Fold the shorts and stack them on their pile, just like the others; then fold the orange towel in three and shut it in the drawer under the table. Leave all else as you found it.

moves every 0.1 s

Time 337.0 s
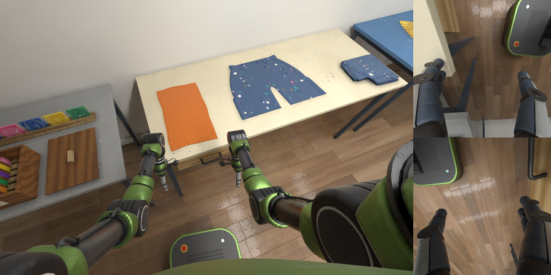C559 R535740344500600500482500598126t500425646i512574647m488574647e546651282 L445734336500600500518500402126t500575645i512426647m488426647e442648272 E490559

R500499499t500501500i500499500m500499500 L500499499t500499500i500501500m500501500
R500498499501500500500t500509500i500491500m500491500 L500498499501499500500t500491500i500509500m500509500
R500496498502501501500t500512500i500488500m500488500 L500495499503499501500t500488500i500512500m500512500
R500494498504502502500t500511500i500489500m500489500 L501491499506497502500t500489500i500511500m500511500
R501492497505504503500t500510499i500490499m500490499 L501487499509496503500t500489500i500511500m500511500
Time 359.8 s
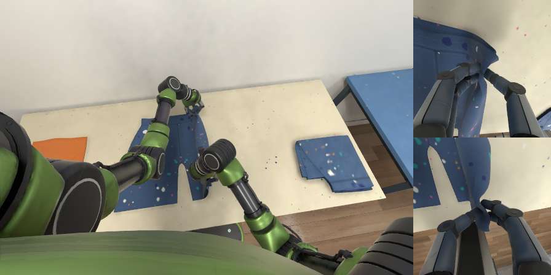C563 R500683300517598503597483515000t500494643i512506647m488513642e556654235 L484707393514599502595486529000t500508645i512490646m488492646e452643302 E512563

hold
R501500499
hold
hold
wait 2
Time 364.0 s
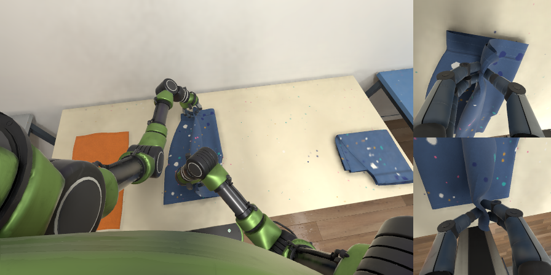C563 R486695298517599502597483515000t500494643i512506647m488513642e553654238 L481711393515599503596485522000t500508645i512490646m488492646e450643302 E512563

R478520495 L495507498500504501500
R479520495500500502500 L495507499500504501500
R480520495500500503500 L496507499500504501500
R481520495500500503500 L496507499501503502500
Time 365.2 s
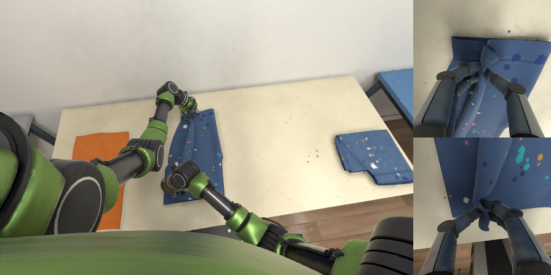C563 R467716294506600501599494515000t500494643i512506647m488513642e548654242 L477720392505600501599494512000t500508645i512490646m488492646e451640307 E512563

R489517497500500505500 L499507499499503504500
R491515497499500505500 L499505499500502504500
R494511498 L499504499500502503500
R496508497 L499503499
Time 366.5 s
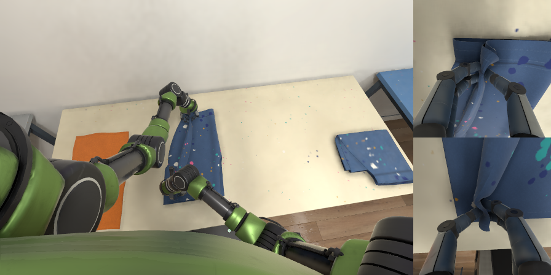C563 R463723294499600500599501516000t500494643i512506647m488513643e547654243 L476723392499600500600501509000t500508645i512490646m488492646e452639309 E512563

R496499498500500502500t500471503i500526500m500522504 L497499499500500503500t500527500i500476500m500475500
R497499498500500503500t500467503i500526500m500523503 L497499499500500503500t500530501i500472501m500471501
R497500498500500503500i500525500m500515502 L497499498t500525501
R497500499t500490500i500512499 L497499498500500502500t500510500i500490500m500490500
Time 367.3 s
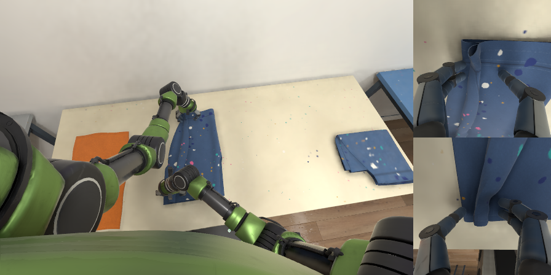C563 R460723293494600499599507516057t500462646i512537647m488537647e547654243 L473722392493600500599507509057t500538645i512464647m488463647e452639309 E512563

R497499498500500503500 L497499498500500503500
R497499499 L497499498
R497499499500500502500 L497498499500500502500
R496499498500500502500 L497498498500500502500
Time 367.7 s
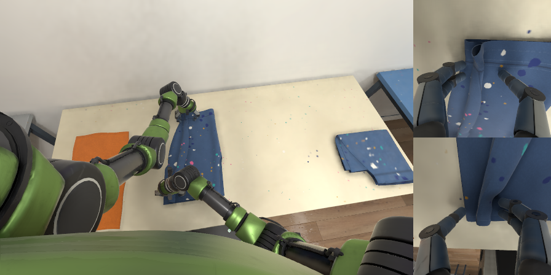C563 R458722293491600499598509516057t500462646i512537647m488537647e547654243 L471722392491600499599509509057t500538645i512464647m488463647e452639308 E512563

R496499498500500503500 L496498499500500503500
R497499498499500503500 L496498498500500503500
R497499499 L497498499500500503500
R497498499500500502500 L497498499
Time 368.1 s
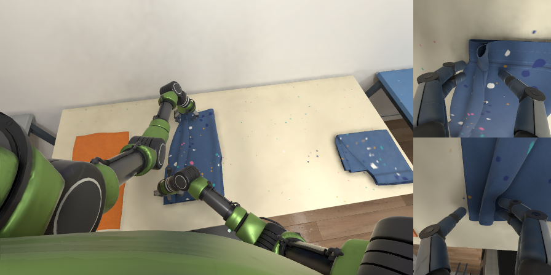C563 R457722293488599498598512515057t500462646i512537647m488537647e547654243 L470722392488599499599512509057t500538645i512464647m488463647e452640308 E512563

R497498499500500502500 L498498499500500502500
R498498498500500502500
R500499499
hold
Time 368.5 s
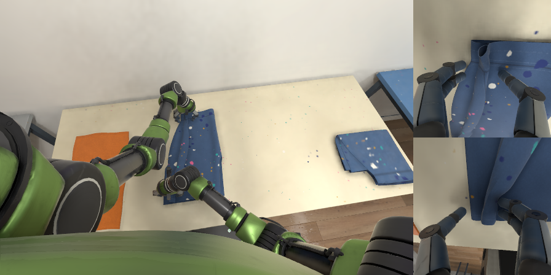C563 R456722293486599498598514515057t500462646i512537647m488537647e547654243 L469722392486599499599514509057t500538645i512464647m488463647e452640308 E512563

R501500499
L500499499
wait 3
L500499499
hold
hold
R499499499 L498499498
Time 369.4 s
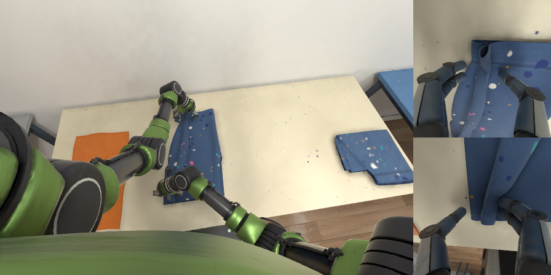C563 R456722293486599498598514515057t500462646i512537647m488537647e547654243 L469722392486599499599514509057t500538645i512464647m488463647e452640308 E512563

R497499499 L497499497
R495499500 L494499496
R493499500 L492499495
R491499500 L490499494
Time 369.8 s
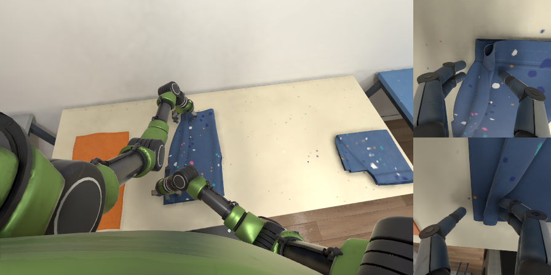C563 R454722293486599498598514515057t500462646i512537647m488537647e546654243 L467722391486599499599514509057t500538645i512464647m488463647e451640307 E512563

R489500500 L488499492
R488500501 L487499491
R488499502 L487499491
R488499502 L488499492
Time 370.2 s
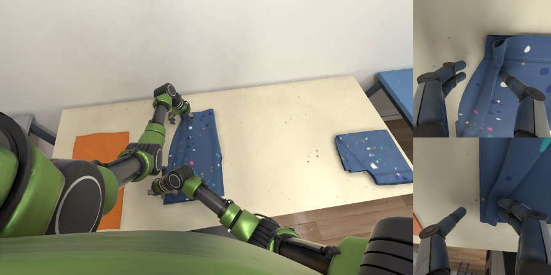C563 R450722293486599498598514515057t500462646i512537647m488537647e543653245 L463722388486599499599514509057t500538645i512464647m488463647e450642304 E512563

R488500502 L488499491
R488499502 L488499491
R488499502m500499500 L488498491
R489499503 L488499490
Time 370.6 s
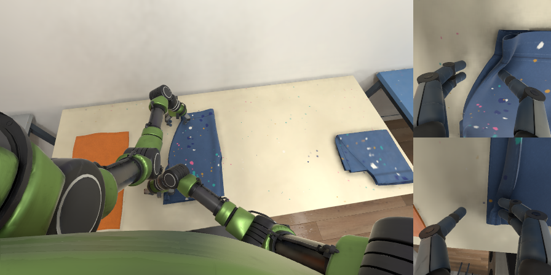C563 R446722294486599498598514515057t500462646i512537647m488537647e540652248 L458722386486599499599514509057t500538645i512464647m488463647e448644301 E512563

R489499504m500499499 L488498490
R489499504 L488498490
R489499504 L488498489
R489498504 L488499489
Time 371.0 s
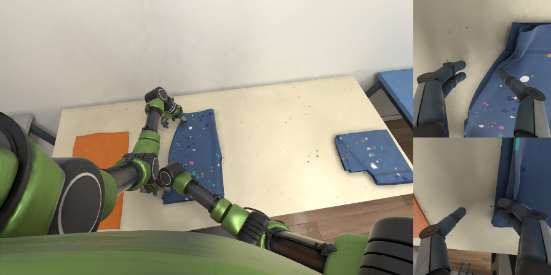C563 R443722296486599498598514515057t500462646i512537647m488536646e536651250 L455722383486599499599514508057t500538645i512464647m488463647e447646297 E512563

R489498505 L489498489
R490498504m500501501 L491498490
R492498504 L492498491
R494499503 L493498493
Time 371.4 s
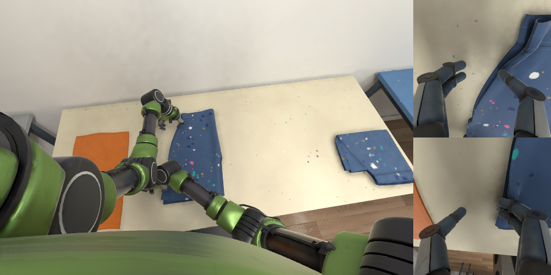C563 R439721298486599498598514515057t500462646i512536647m488537647e533650252 L451721380486599499599514509057t500538645i512464647m488463647e446647294 E512563

L495499494
R498499501 L498499496
hold
hold
hold
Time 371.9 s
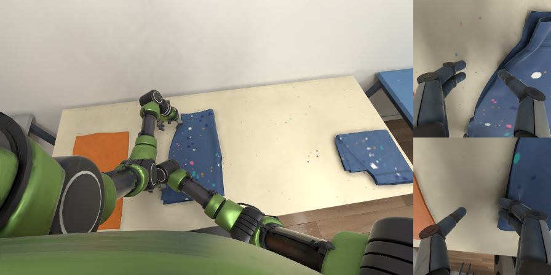C563 R438721299486599498598514515057t500462646i512536647m488537647e532650253 L450721379486599499599514509057t500538645i512464647m488463647e445648292 E512563

R504496506502500500500 L496492500501502501500
R508493514505499500500 L492485501503504502500
R513489525508498500500 L492480504505507502500
R518487533511498500500 L495481506507510503500
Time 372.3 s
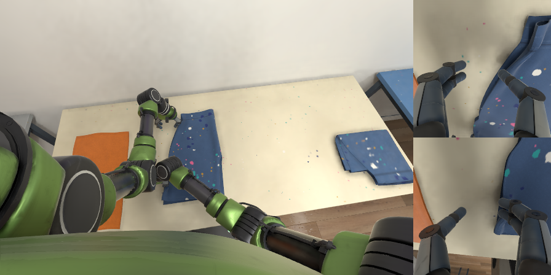C563 R441719304486599503598513517057t500462646i512536647m488537647e533650253 L448717380485599504599515504057t500538645i512464647m488463647e445648291 E512563

R524486543515497500500 L498483510509514504500
R530485550517496499500 L501485512510516505500
R534486553519495498500 L503487514511518505500
R536487553519495497500 L504489514512518505500
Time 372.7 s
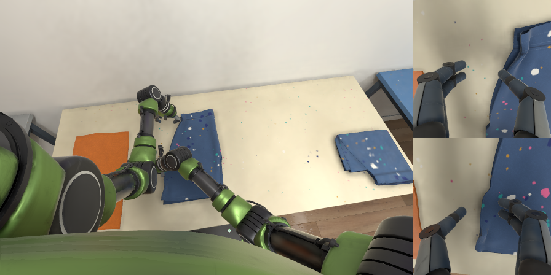C563 R450714322486597522597508524057t500462646i512536647m488537647e536650254 L447712384482597518597521487057t500538645i512464647m488463647e445648290 E512563

R537489551519495496500 L504490514512518505500
R537490548519495495500 L504491513512518505500
R537490546519494495500 L505491513512519505500
R538491544519493494500 L506492512512519505500
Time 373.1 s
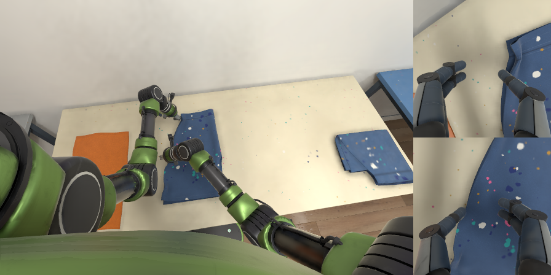C563 R463711339489590542595497531057t500462646i512536647m488537647e540651255 L449709390482592536591529470057t500538645i512464647m488463647e446649289 E512563

R539490542519493494500 L507492512511519505500
R539490540518493493500 L508493511511519505500
R538490537518493492500 L509492511511519505500
R537490535517492492500 L510492510511519505500
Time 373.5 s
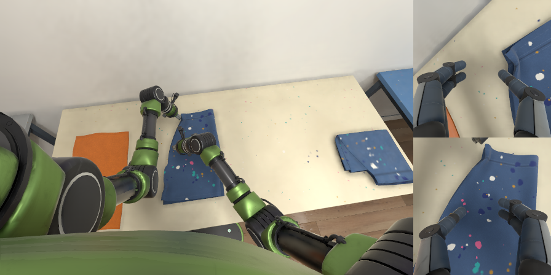C563 R475708353491580559591482537057t500462646i512536647m488537647e543652255 L451707394487585551581539455057t500538645i512464647m488463647e446649287 E512563

R537490533517492492500 L510492510511519506500
R537489531517492491500 L511492509511519506500
R536489529516491490500 L512492509511519506500
R535489527516491490500 L512491508511519506500
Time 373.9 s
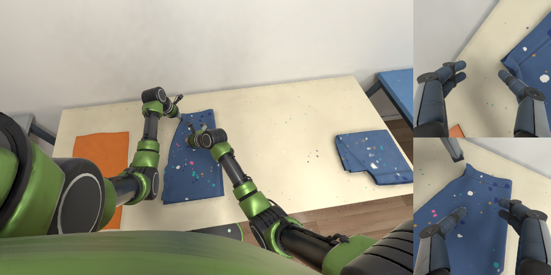C563 R488704365492569572584466542057t500462646i512536647m488537647e546652255 L455704398494577563566551445057t500538645i512464647m488463647e447650286 E512563

R534489525515490490500 L513491507510519506500
R533489524515490489500 L514491506510520506500
R532488522515490489500 L515492506510520506500
R530488520515490489500 L515492505510520506500
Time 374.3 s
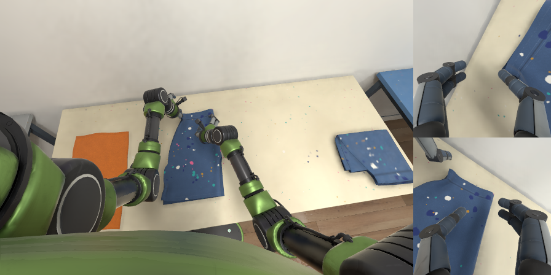C563 R498700373490556582574449544057t500462646i512536647m488537647e548652255 L460701401505569572548562438057t500538645i512464647m488463647e448650285 E512563

R529489518514490489500 L515492504510519506500
R528489517514489488500 L516492502510519506500
R527489516513489487500 L517492501509519507500
R525489515513489487500 L517492501509520507500
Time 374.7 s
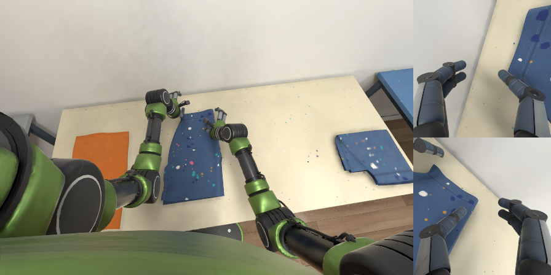C563 R508696380486544589560432543057t500462646i512536647m488537647e550652255 L465699402517562577529572436057t500538645i512464647m488463647e448651284 E512563

R523490513512489487500 L518492501509520507500
R522490512512488487500 L518493500509520507500
R521491511512488487500 L518493499509520507500
R520491510511488487500 L518494498509520507500
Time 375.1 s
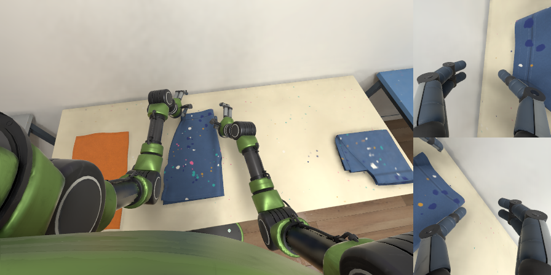C563 R515693384479534592543419540057t500462646i512536647m488537647e551652255 L472696403530555577508580440057t500538645i512464647m488463647e449651284 E512563

R519492508511488486500 L518494497509520507500
R517492507510487486500 L518494496509520507500
R516493506510487486500 L519495496509520507500
R515494505510487486500 L519495495509520507500
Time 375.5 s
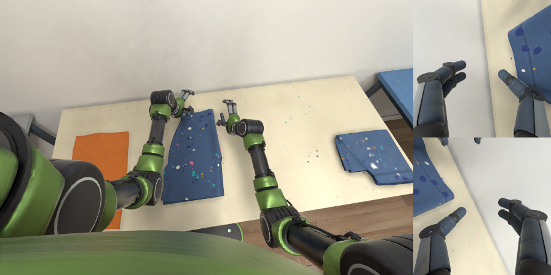C563 R520690387470527592523409534057t500462646i512536647m488537647e552652256 L478695402544551574488585449057t500538645i512464647m488463647e449651283 E512563

R514495504510486485500 L519496494509520508500
R513496504509486485500 L518496493508520508500
R512496503508486485500 L518497493508520508500
R511497502508486485500 L518497493508520508500
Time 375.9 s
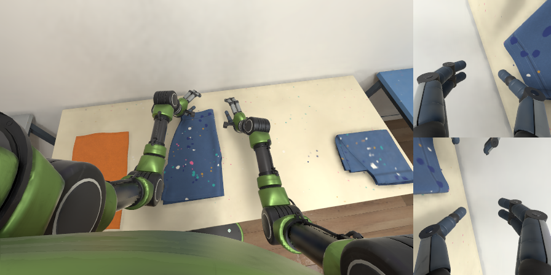C563 R524689388460523589504404527057t500462646i512536647m488537647e554652258 L484694400555549568471587461057t500538645i512464647m488463647e450651283 E512563

R510498501508486485500 L517498492508520508500
R509499501508486485500 L517498492508520509500
R508499500508485484500 L517499491508520509500
R507500500507485484500 L517499491508520509500
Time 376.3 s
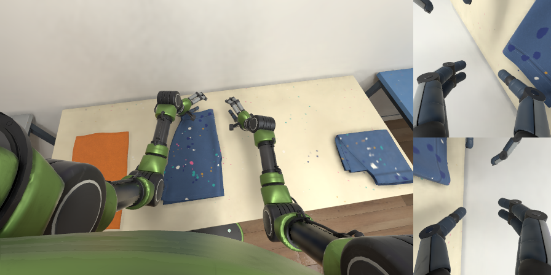C563 R527689389448524582480403515057t500462646i512536647m488537647e554651259 L491694397566549557453586480057t500538645i512464647m488463647e450651283 E512563

R507501499507485484500 L516500491508520509500
R507502498506485484500 L515501491507520509500
R506503498506485484500 L514501491507520509500
R506503498506485484500 L514502490507520509500
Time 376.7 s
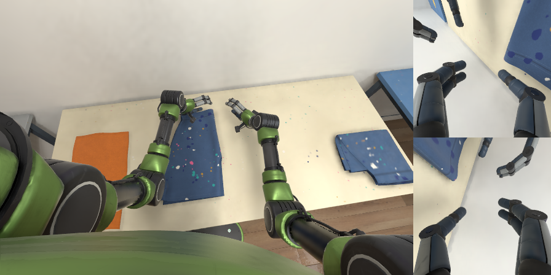C563 R529690389439528574460408503057t500462646i512536647m488537647e555651261 L496694394573552545442581500057t500538645i512464647m488463647e451651283 E512563

R506504497505484484500 L514502489507520509500
R506504497505484484500 L513503490507520509500
R505505496505484484500 L512503490507520510500
R505506496505484484500 L512504491507520510500
